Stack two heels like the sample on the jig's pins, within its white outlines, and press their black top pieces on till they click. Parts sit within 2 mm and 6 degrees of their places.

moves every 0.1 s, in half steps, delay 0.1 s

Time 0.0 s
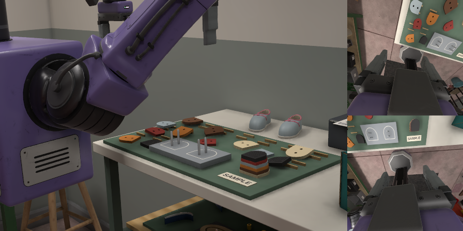C514 R508525509500600500571500429094e518485427 L461538597500600500571500430094e381483572

hold
B500500496
B500500487
B501500473
R502500498 L504500497 B501500459
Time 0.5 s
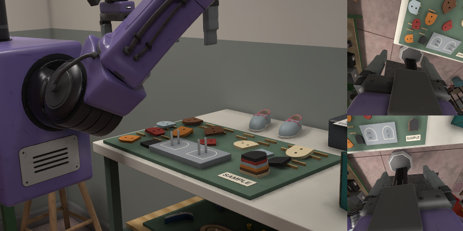C514 R509525506500600500568500427094e516485424 L465538596500600500569500427094e385483573

B502500447
R503500495 B502500437
L502498498 B502500429
B502500423
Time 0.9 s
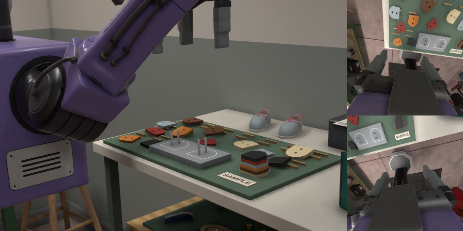C514 R515525489500600500555500417094e508486407 L487538585500600500555500417094e404483577

L500498498 B502500419
R500500498 B502500418
B502500420
B502500425
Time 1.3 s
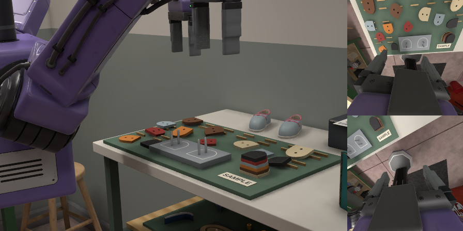C514 R518525468500600500537500407094e497486391 L510538567500600500538500407094e423482577

B502500432
B501500441
L498500502 B501500452
B501500464
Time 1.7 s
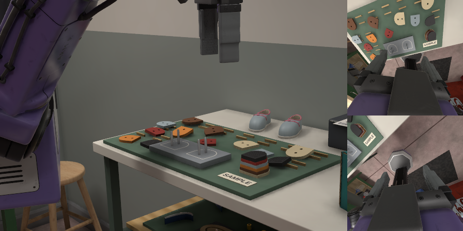C514 R516525447500600500518500402094e477486374 L528538545500600500518500402094e448482571

R499500504 B501500477
R501500504 L499500504
hold
hold
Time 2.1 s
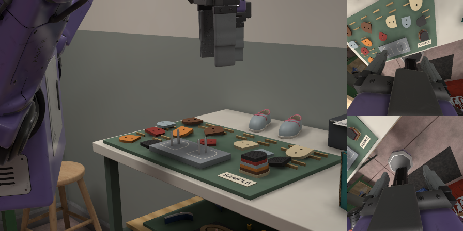C514 R516525443500600500514500401094e474486372 L532538541500600500514500401094e453482570

R498498502
hold
R500500500
hold
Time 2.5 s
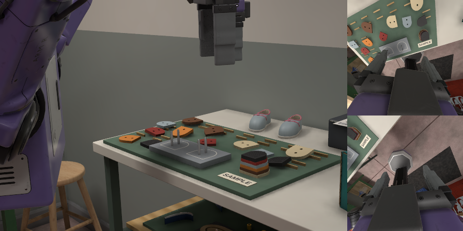C514 R516525443500600500514500401094e474485372 L531538541500600500514500401094e452483570

hold
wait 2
L500500500
L501504504500498500500
L504512509500496500492
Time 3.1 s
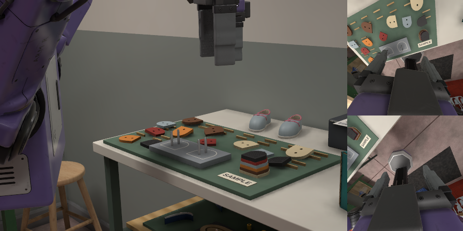C514 R515525443500600500514500401094e474485372 L531538541500600500515500401094e452483570

L508534519500492500500
L513556526500488500483
L520584539500484500500
L524606548500480500493e523536526
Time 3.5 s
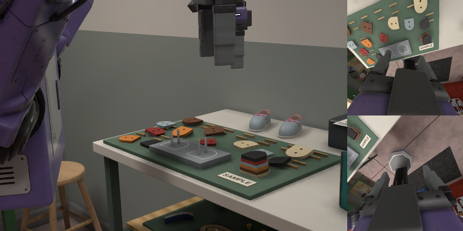C514 R515525443500600500514500401094e474485372 L533547546500600500521500402075e454485572

L528622560500476500500e530546529
L529628566500472500500e534550526
L529630566500472500500e536552519
L528628558500474500500e538552515
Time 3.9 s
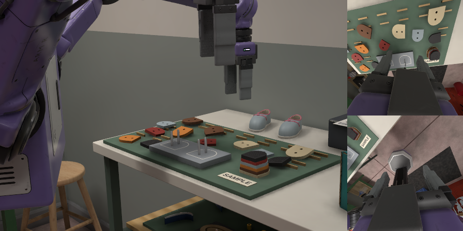C514 R515525443500600500514500401094e474485372 L538566555499600500534500406068e458491576

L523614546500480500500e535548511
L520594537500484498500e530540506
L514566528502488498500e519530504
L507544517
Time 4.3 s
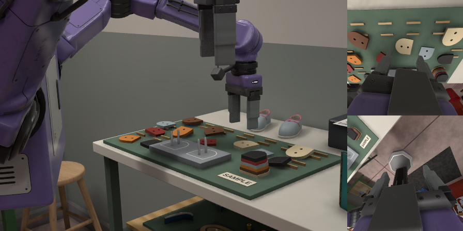C514 R516525443500600500514500401094e474486372 L542588564499600500547500412068e466501578

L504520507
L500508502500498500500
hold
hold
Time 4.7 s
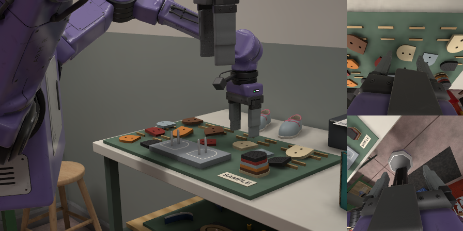C514 R515525443500600500514500401094e474486372 L543590565499600500548500412068e467503578

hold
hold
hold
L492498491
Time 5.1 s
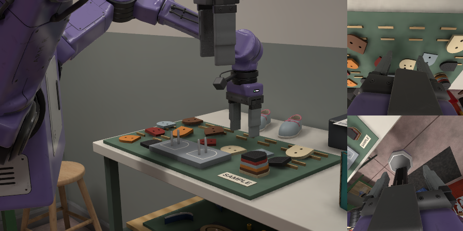C514 R515525443500600500514500401094e474486372 L543590565499600500548500412068e467503578

L482498481
L465498466
L454500454498498500500
L455498456
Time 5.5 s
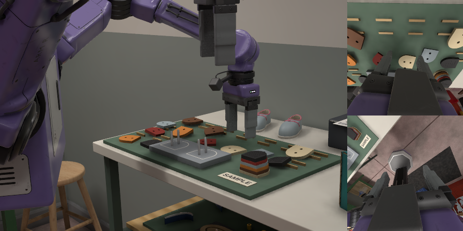C514 R516525443500600500514500401094e474486372 L538590560499600500549500413068e464500578

L467498466498498500500
L482500483
hold
hold
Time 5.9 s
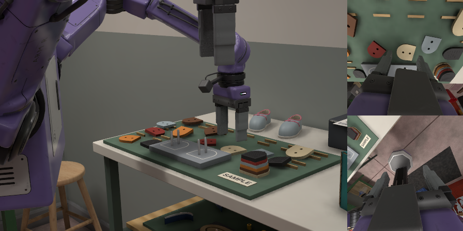C514 R515525443500600500514500401094e474486372 L533590556499600499549500413068e462497578

hold
hold
L497512496502498500500
L497526496502498498500
L497538496e511514502
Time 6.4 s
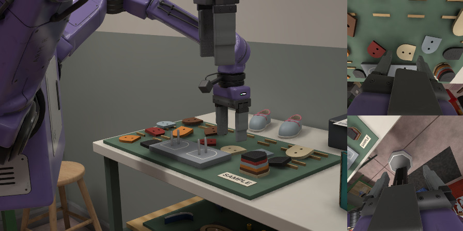C514 R515525443500600500514500401094e474486372 L533591555499600500550500413068e463497577

L500540498e511518506
L500534498
L500524500
L500512500
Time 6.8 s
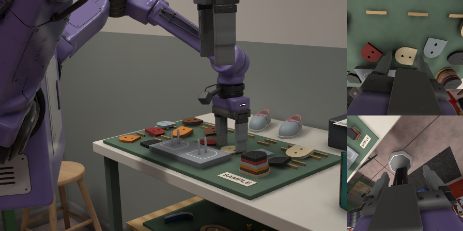C514 R516525443500600500514500401094e474485372 L533598555500600500550500413068e465500578

L500504500502500500476
hold
hold
hold
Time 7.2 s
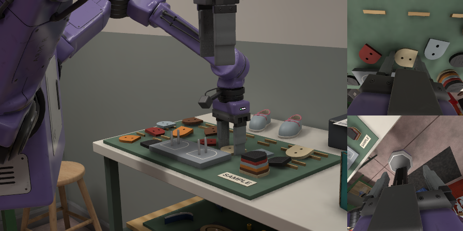C514 R515525443500600500514500401094e474485372 L533599555500600500550500413054e465500578

L498496500
L498470500500502500500
L498440498500508500500
L493416493500520500500e465474509
L483414487500536500500e462480514
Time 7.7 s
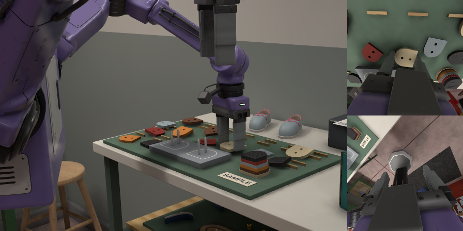C514 R516525443500600500514500401094e474485372 L533592555500600500548500412054e461497578

L474438481500558502500e463492521
L464470474500576502500e472506526
L457494470500594502500
L453500467500606500500
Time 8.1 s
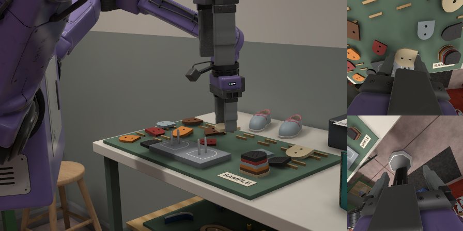C514 R515525443500600500514500401094e474485372 L528582551500600501512501401054e455497583

L452500465498610500500e478524531
L452500465500606502500e480528531
L457500468500592502500
L466500474500578500500
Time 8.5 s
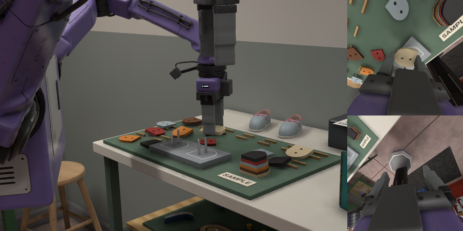C514 R515525443500600500514500401094e474486372 L519582545500600500448500415054e452501588

L476500482500554500500
L484500489500536500500
hold
hold
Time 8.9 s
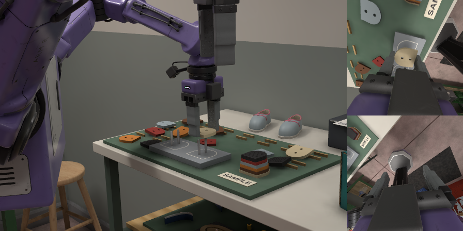C514 R515525443500600500514500401094e474486372 L515582542500600500423501437054e450503590

hold
L500506498
L500512498498498502500
L500516498
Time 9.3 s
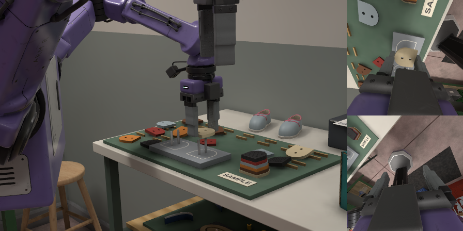C514 R515525443500600500514500401094e474486372 L515583542500600500422500437054e451503590

L500516500
L500518500
L500524500
L500532500
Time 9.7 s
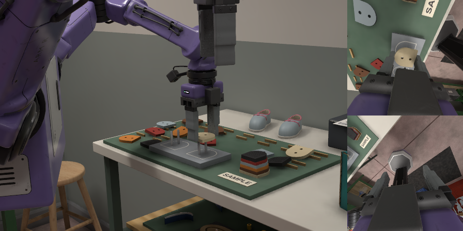C514 R516525443500600500514500401094e474486372 L515586542499600499422499437054e452504589

L500538500
L500536500e511516504
L500532500e509516504
L500522500
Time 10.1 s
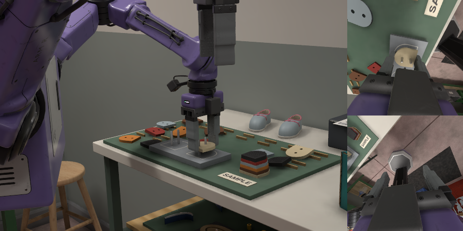C514 R515525443500600500514500401094e474485372 L515592542499600500422499437054e454506590

L500514500500500498512
hold
hold
hold
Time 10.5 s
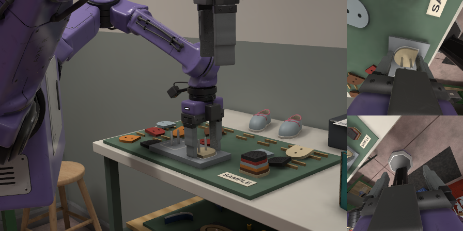C514 R515525443500600500514500401094e474486372 L515595542500600499422500437066e454507590

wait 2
L500470500
L500440500
L502424500500502500500
L504436499502506500500
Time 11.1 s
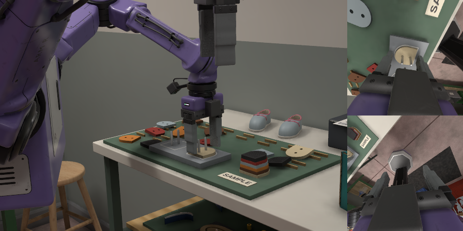C514 R516525443500600500514500401094e474486372 L515589542500600499422500437066e452504590

L518460498502516500500e505492493
L536482499504528497500e522504489
L561496498504546497500e540512484
L581502498507562495503e553516477
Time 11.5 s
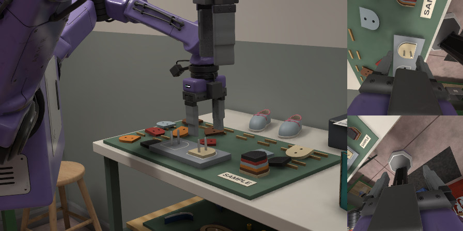C514 R515525443500600500514500401094e474486372 L519582541501600501416501447066e454503588

L604502498509582494500
L620502497511596494500
L634506498513608493500
L638512497517610493500e579550448
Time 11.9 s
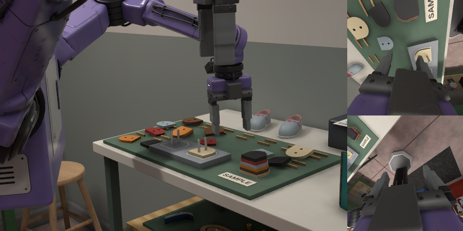C514 R515525443500600500514500401094e474485372 L538582541505600504400505495066e468508581

L632520498517606495500
L620526499517596495500
L600528499516582497500
L581526498513566495500
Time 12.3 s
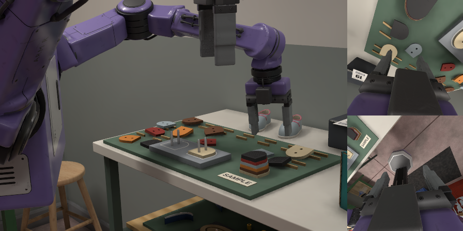C514 R516525443500600500514500401094e474485372 L561585541511599509418504556069e481518570

L557520499509546496500
L537514501507528496500
L518508500504514497500
hold
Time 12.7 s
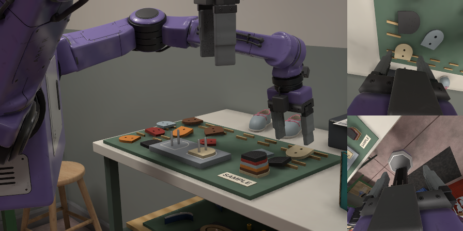C514 R516525443500600500514500401094e474485372 L570589540515598511435501576069e485522565

hold
hold
L502510502502498500500
L505522503
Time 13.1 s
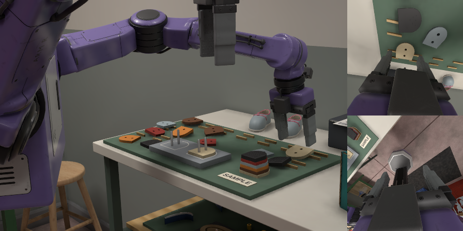C514 R515525443500600500514500401094e474485372 L571590540516598511437501578069e485522564

L507534505
L507536505
L505532503e506526499
L503522504e504516499
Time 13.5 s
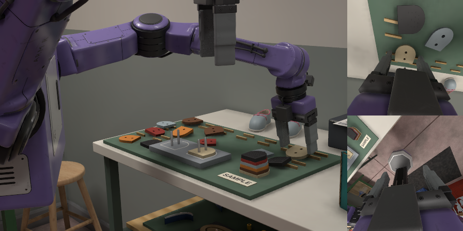C514 R516525443500600500514500401094e474485372 L572596541515598512437501577069e486526563

Le502512502
L500502502500500500476
L500500500
hold
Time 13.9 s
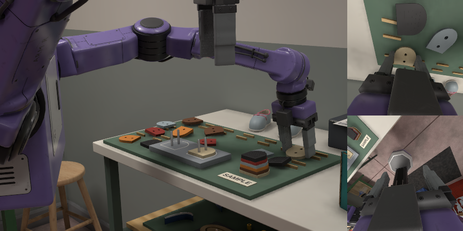C514 R515525443500600500514500401094e474486372 L572597541515598512437501577055e486527563

hold
L498494500500498500500
L492470502500492500500
L482440503498480498500
L467420509493460497500
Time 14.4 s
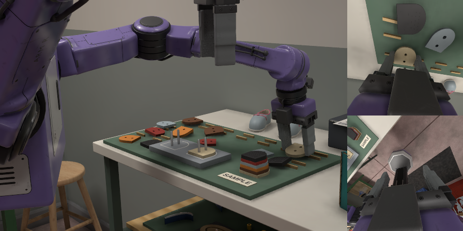C514 R516525443500600500514500401094e474486372 L572594542515598512434501575055e486526563

L448420514489440496500
L429446520485418495500
L415474523481402496500e443454560
L407496524481390496500e440464559
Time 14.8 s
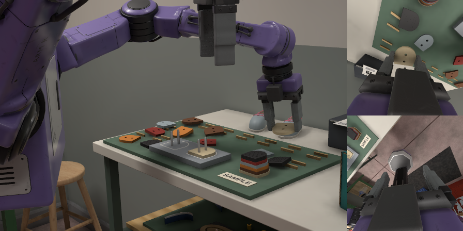C514 R515525443500600500514500401094e474486372 L562582544514598511411508544055e480516570

L405502527481386498500
L403502527483386497500
L403500525484386499500
L403500523484386499500e431470542
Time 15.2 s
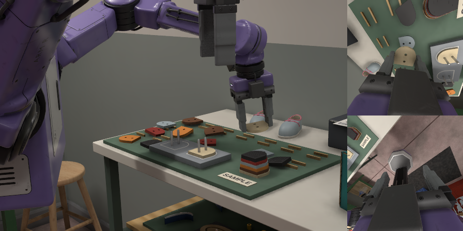C514 R516525443500600500514500401094e474486372 L545582549511599508404513476055e468509580

L403500525484384501500e429476541
L403502527486384501500e426480537
L403502527488384502500e425480531
L403502525488384502500e422482528
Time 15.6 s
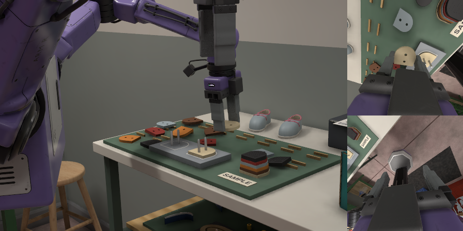C514 R516525443500600500514500401094e474486372 L526582554507600505451507413055e451503589

L403500525491384504500e420484526
L403502525491386504500e419488522
L407502524493388505500e418492520
L416502521493400505500e425494515
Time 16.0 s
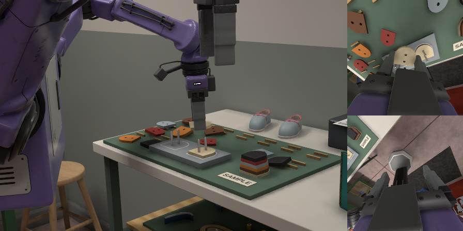C514 R515525443500600500514500401094e474486372 L509582559503600502520501402055e436501594

L430500518495414505500e436494508
L450500514497438505500e452498505
L467500509499458504500e467512511
L483502505500478502500e484516509
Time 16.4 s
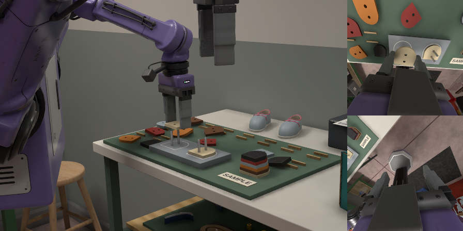C514 R515525443500600500514500401094e474486372 L499582561500600500559499419055e427501596

Le493512507
hold
hold
hold
L498504498
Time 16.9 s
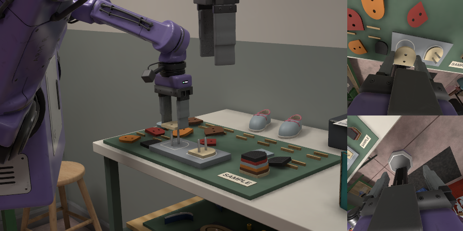C514 R515525443500600500514500401094e474485372 L498582562500600500562500422055e426503597

L497508496500500502500
L497514496
L498514498
L500518500
